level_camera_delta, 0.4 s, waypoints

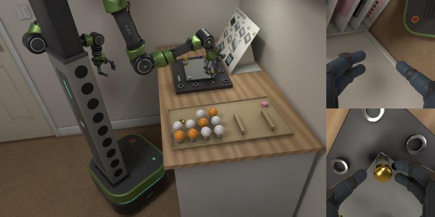R 201 722 1256, 0 100 1, -72 1 -69, 41, tips 0 -30 145, 12 29 146, -12 29 147. L -451 752 1447, 30 92 25, -70 39 -60, 46, tips 0 32 145, 12 -31 147, -12 -30 147. Base. Camera 1594, -7 61 79, 99 12 0

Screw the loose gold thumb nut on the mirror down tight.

R495499495500500500510t500495500i500504500m500505500 L500500501500500500501t500501500i500500500m500500500 B500500500
